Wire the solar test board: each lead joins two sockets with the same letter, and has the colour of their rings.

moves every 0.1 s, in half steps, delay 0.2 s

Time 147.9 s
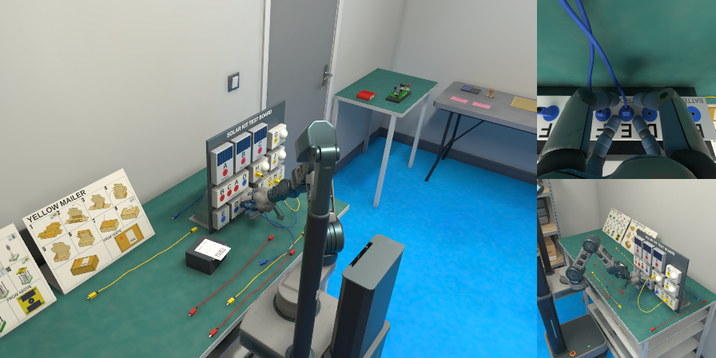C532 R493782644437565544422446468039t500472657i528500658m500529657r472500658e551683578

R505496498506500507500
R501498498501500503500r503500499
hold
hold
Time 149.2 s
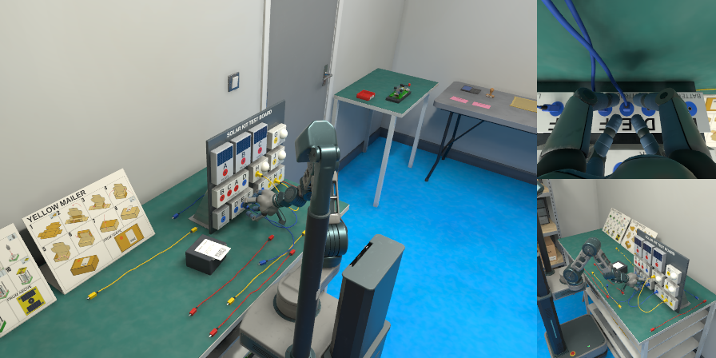C532 R495781643432555548427441465034t500472657i528500658m500524657r476500657e556686580

Ri492500500
Rt500503499i492500500
Rt500503499i491500499
Rt500504498i491500499
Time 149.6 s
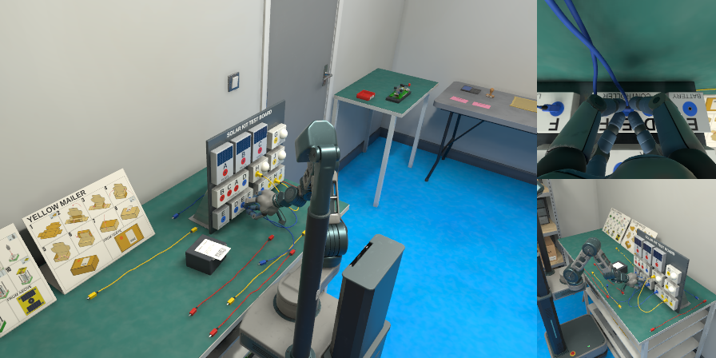C532 R495781643432556548427441465012t500486658i518500659m500517658r484500658e556686580

Rt500504497i489500497
Ri488500496
Rt500504497
hold
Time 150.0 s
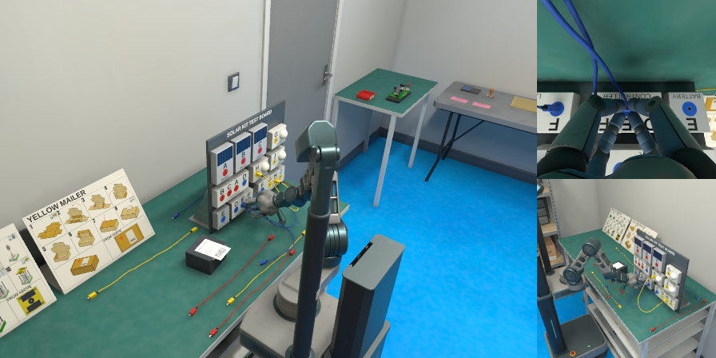C532 R495781643432556548427441465012t500486657i515500660m500516658r484500658e556686580

hold
R497496501
R497492501
R496492500
R492496503
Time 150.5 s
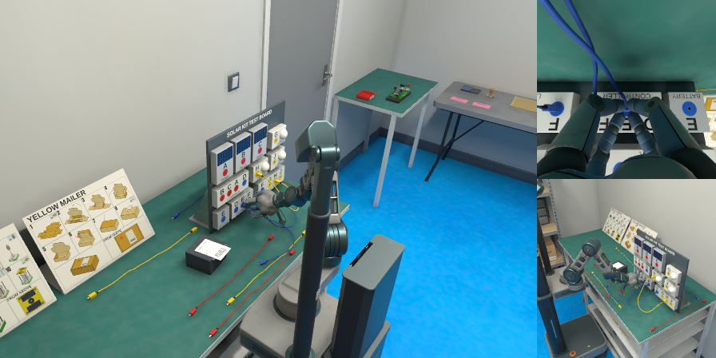C532 R495781643432556548427441465012t500486657i514500661m500516658r484500658e556686580

hold
R491500505
hold
hold
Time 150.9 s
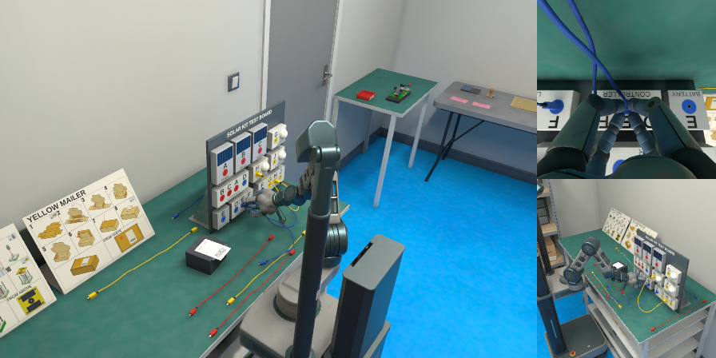C532 R495780643432556548427441465012t500486657i514500661m500516658r484500658e556685579

hold
R490498504
R487498505
R484500506
R483500510
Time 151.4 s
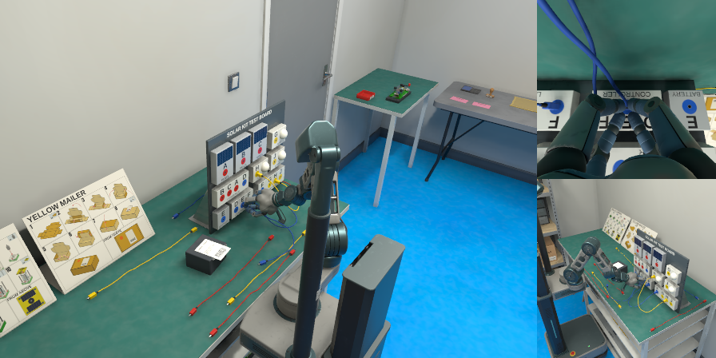C532 R495780643432556548427441465012t500486657i514500661m500516658r484500658e556685579

R480498511t500500502
R483500510
Rt500501502
R485498509t500504501
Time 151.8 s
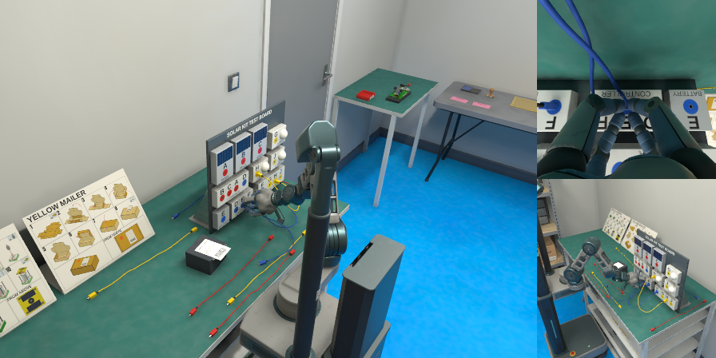C532 R493780643432556548427441466012t500485657i515500661m500516658r484500658e554685580

Rt500505499
Rt500506496
hold
R484498506
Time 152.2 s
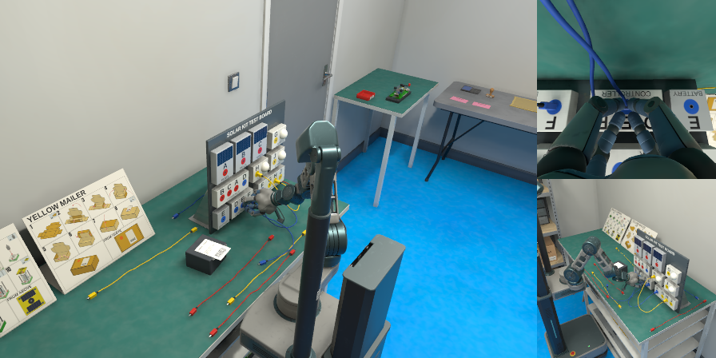C532 R493780644433557548427441466013t500485660i515500661m500516658r484500658e554685580

hold
R490496504
R497494501
R501496498
R504496495
R504498495
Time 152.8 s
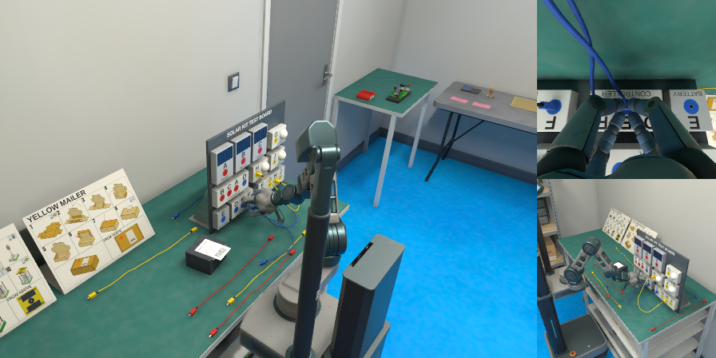C532 R493780644432556548427441465013t500485658i515500661m500516658r484500658e555685580

hold
R503500497t500502498
Rt500503498
R505498498t500504497
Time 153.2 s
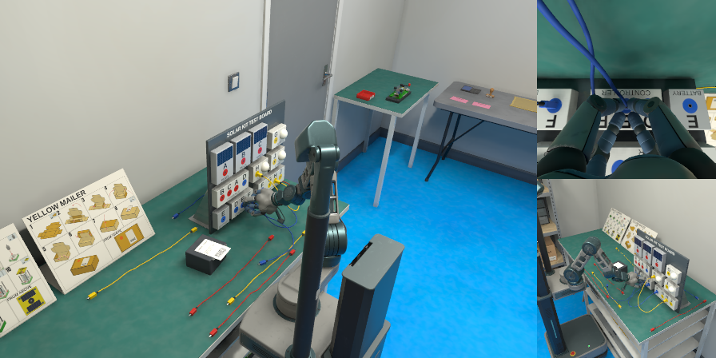C532 R494780643432555548427441465013t500485658i514500661m500516658r484500658e555685580

Rt500506496
Rt500493498i508500500m500508499r492500499
Rt500489497
R503500497t500490497i508500500m500508499r492500499
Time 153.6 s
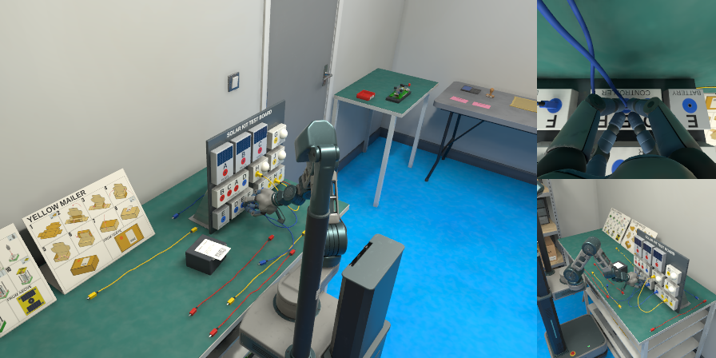C532 R494780643432555548427441465013t500485657i514500661m500517658r484500658e555685580

Rt500488501i508500500m500509501r491500501
Rt500494503i508500500m500507501
Rt500498503i507500499
Rt500502501m500502500
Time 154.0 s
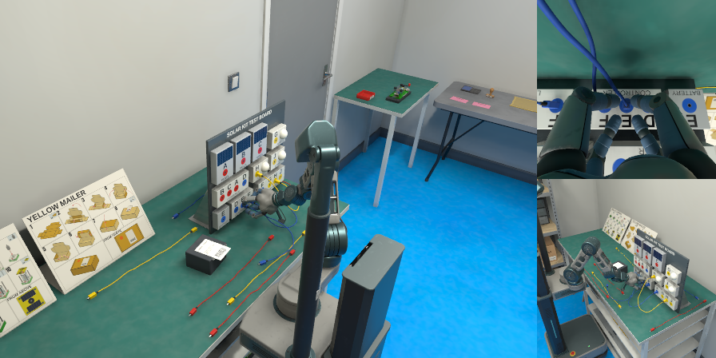C532 R494780643432555548427441465038t500471655i524500661m500527657r473500657e556685579

Ri501500498
Ri499500498r499500500
Ri499500498
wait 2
R514484488499486497500
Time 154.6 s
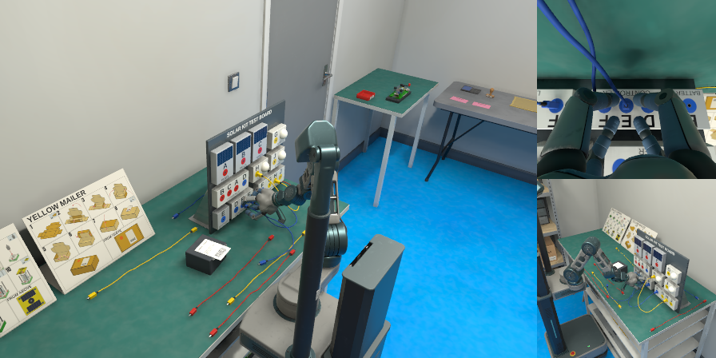C532 R494780643432555548427441465040t500471657i528500658m500530658r470500658e556685579

R527468472497474497500
R537464459497468492500
R532472450495466487500
R521484444492466482500
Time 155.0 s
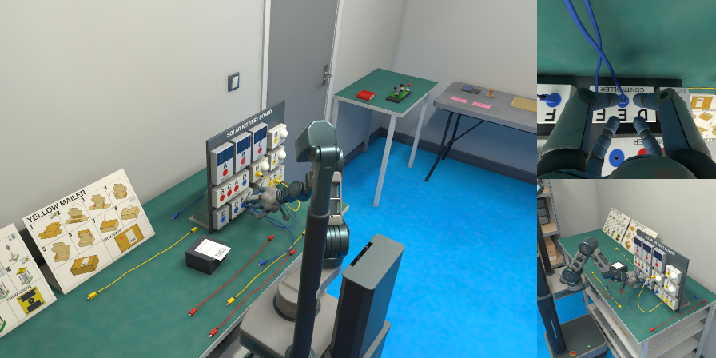C532 R498776639428557539431442457040t500471657i528500658m500530658r470500658e560684577

R519494439491468479500
R514502436490470476500
R512506436492472473500
R508508438495474472500
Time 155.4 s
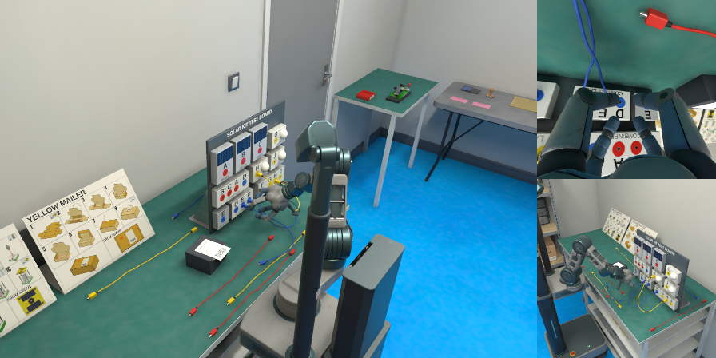C532 R503773626430568520435449444040t500471657i528500658m500530658r470500658e564681569

R508508440495474470500
R508504445497474471500
R508502449497476471500
R510500450500476470500
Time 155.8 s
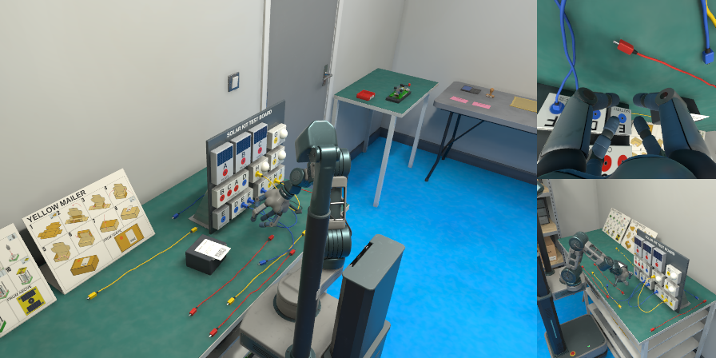C532 R505775613443582505437460434040t500471657i528500658m500530658r470500658e562677562

R511496453500476470500
R510494450502476468500
R512496446504476469500
R512498440504478469500
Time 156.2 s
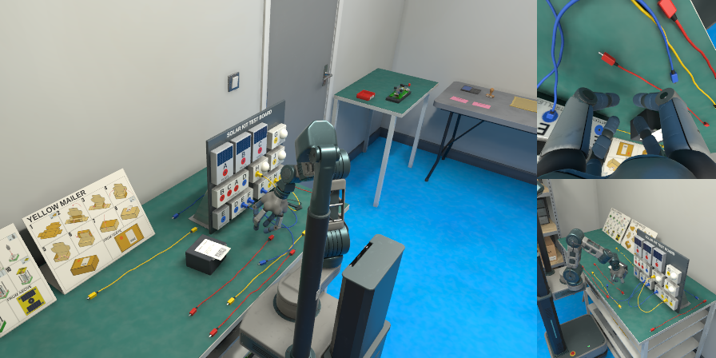C532 R508775603461592497442473424040t500471657i528500658m500530658r470500658e559675554

R511500437505478467500
R509506437507478468500
R508514438507476473500
R507526447507472477500e507500499
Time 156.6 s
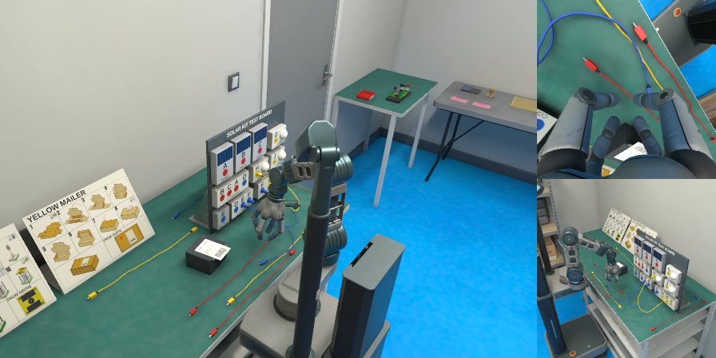C532 R511775590484599496451488414040t500471657i528500658m500530658r470500658e559673545

R507534457508470482500e500500511
R505536472505472489500
R502532486502476494500
R500522496501486498500
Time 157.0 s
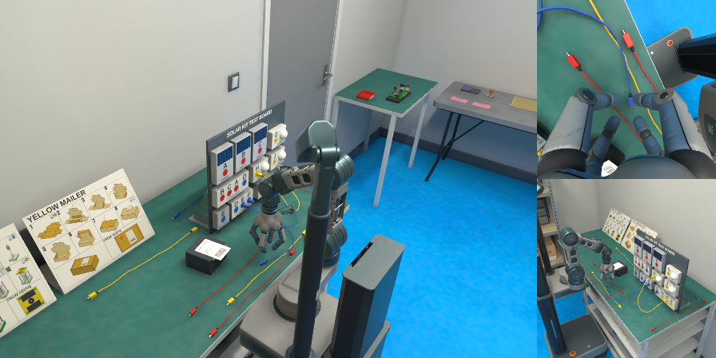C532 R513781580500600500468500405040t500471657i528500658m500530658r470500658e560674544

R499508497500494500500
hold
hold
hold
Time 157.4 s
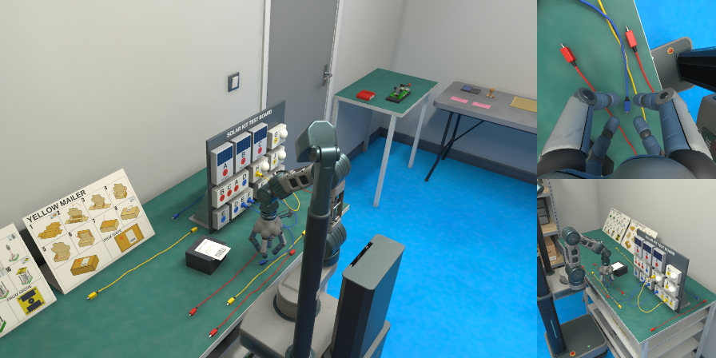C532 R513785579501600501477501403040t500471657i528500658m500530658r470500658e557674545

R500500500
R500504500
R501526498
R501546498500498500500
R499550497
R499540497
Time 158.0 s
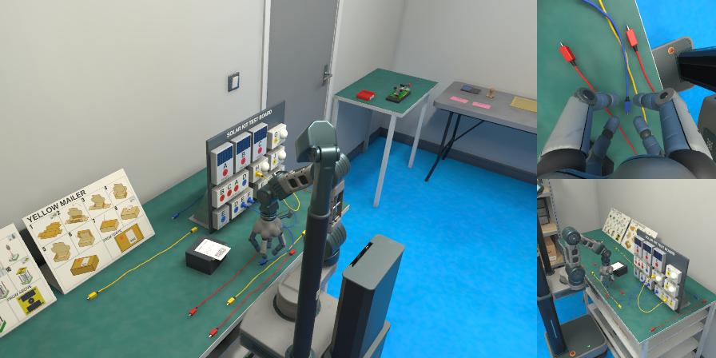C532 R513787579501600501477501403040t500471657i528500658m500530658r470500658e556674546

R500528500
R502516501
R500508500
hold
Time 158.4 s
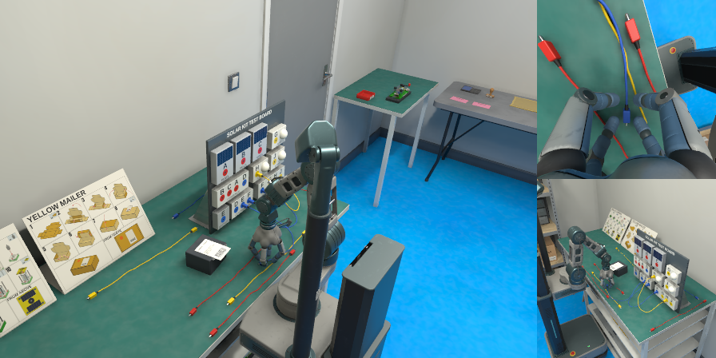C532 R513795578501600500478501403040t500471657i528500658m500530658r470500658e549675551

R500500500
R500498500
hold
hold
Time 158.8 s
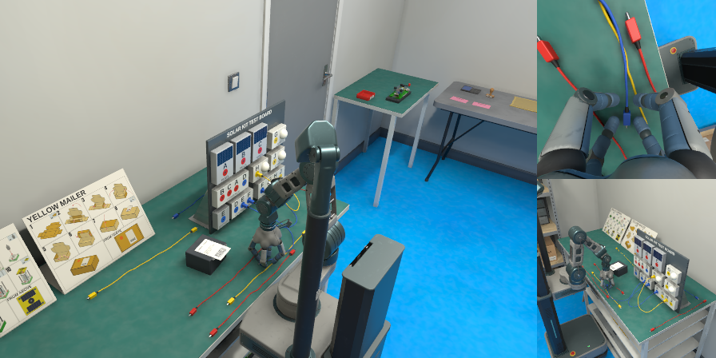C532 R513796578501600501478501403040t500471657i528500657m500530658r470500658e549675551

hold
Rm500493501r507500501
hold
Rm500493501r508500501
Rm500491499r510500499
Rm500492499
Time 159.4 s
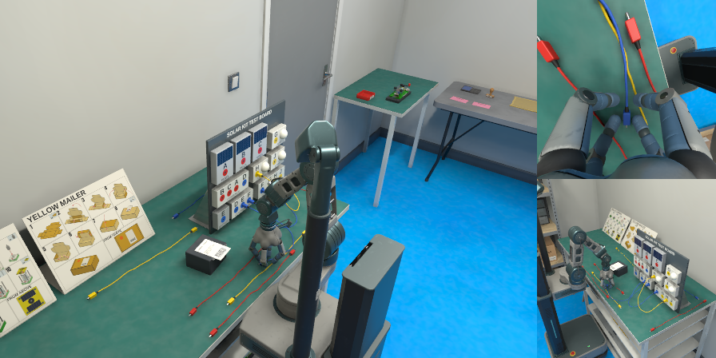C532 R513796578501600501478501403036t500471657i528500657m500526658r474500659e549675551

Rm500493499r507500498
Rm500489497r509500497
Rm500488496r512500495
Rm500486495r515500494
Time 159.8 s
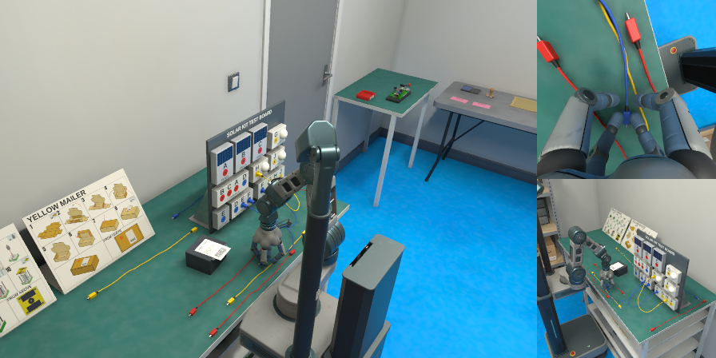C532 R513796578501600501478501403030t500471657i528500657m500520659r480500659e549675551

Rm500484493r516500492
Rm500483491r517500491
Rm500483492
R500496500500502500500
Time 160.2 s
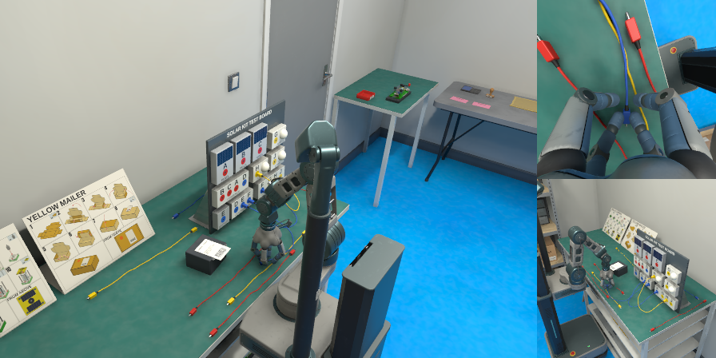C532 R513796578501600501478501403029t500471657i528500657m500519660r482500659e549675551

R499474502499514502500
R498448504498524504500
R498424510497530507500
R498410516495530511500
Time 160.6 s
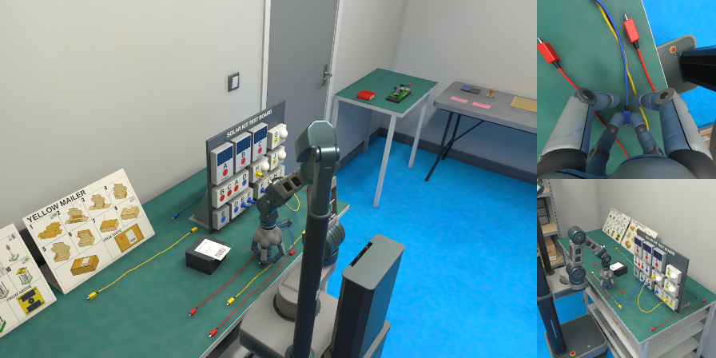C532 R513794578501600500474500404029t500471657i528500657m500519659r482500659e551674550

R495402522493528517500
R493402527492526520500e544500468
R486412538493526523500e528500484
R481428544494526524500
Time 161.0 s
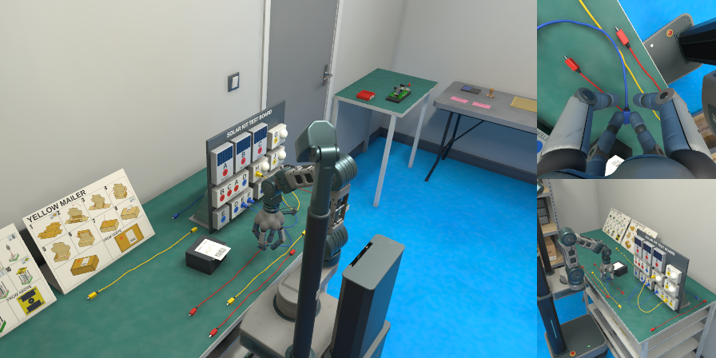C532 R512776581492600498454495411029t500471657i528500657m500519659r482500659e563674541

R469460552495528522500
R461494557496530520500
R456528559499532517500
R454552559501534513500
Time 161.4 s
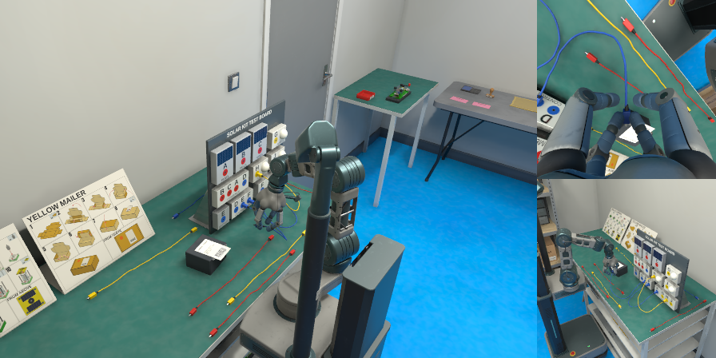C532 R508761590476597498439483422029t500471657i528500657m500519659r482500659e566674540

R452568553502534510500
R452572547502534510500
R459562537504534512500
R462550528506534516500
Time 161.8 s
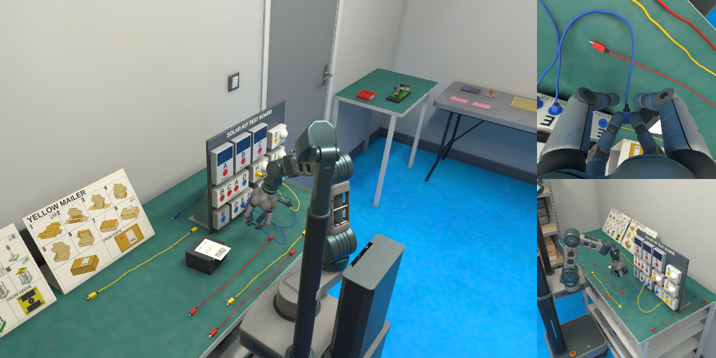C532 R498770602467594504425476439029t500471657i528500657m500519659r482500659e559675550

R464532518508532516500
R462520512508532516500
R458516517507530514500
R457520521505528509500
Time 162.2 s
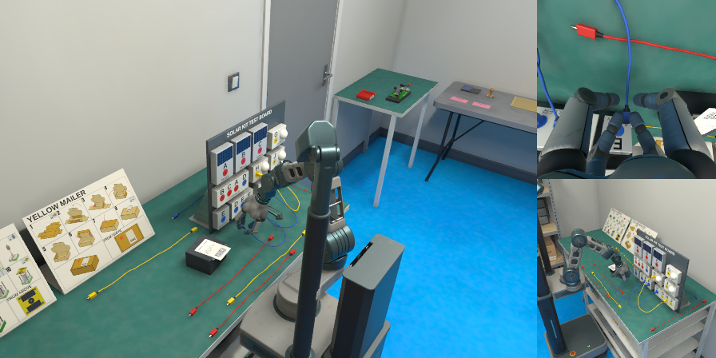C532 R489781609460590515415469457029t500471657i528500657m500519659r482500659e552677557

R461520521503522503500
R472516516502514501500
R485510509502508501500
R494504504
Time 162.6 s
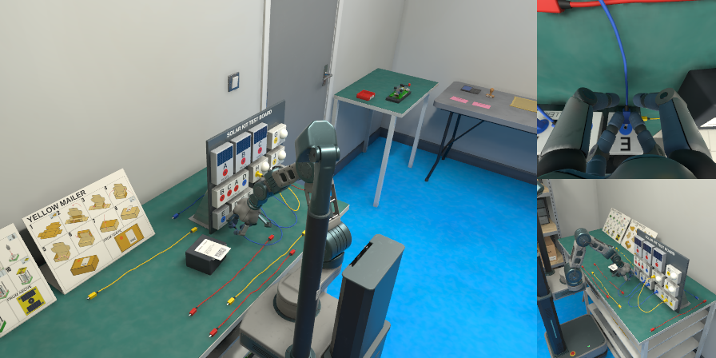C532 R481784613458587527410464474029t500471657i528500657m500519659r482500659e546678560

hold
R500500500
hold
hold
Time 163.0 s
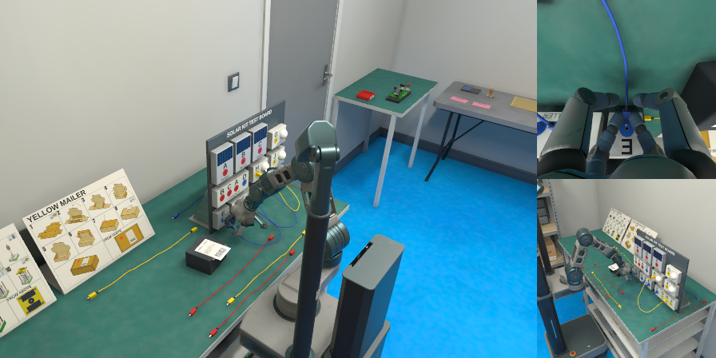C532 R478786615458586529410464477029t500471657i528500657m500519659r482500659e543679561

hold
R492498503
R486498507
R485498509
R489498506
R493498506501500503500
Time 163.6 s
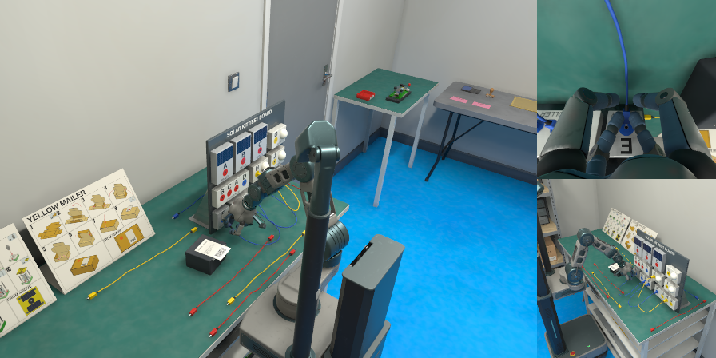C532 R477786616458586529410464476029t500471657i528500657m500519659r482500659e542679561

R494498504502500505500
R497498503506500507500
R497496503507500509500
R495496502507500509500
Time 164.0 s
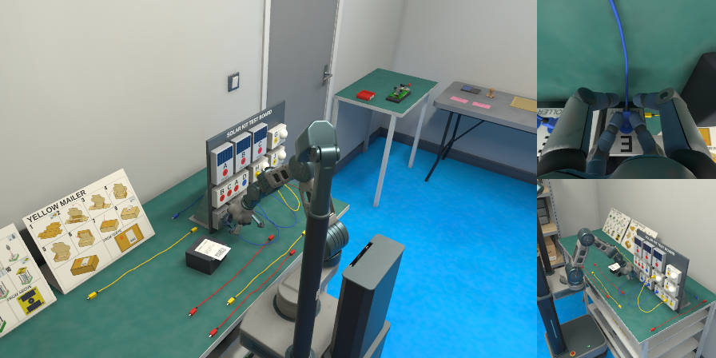C532 R475785617457585529410463476029t500471657i528500657m500519659r482500658e541680562

R494496504505500509500
R494496504504500506500m500495496r504500498
Rm500494496r505500498
Rm500493495r507500496
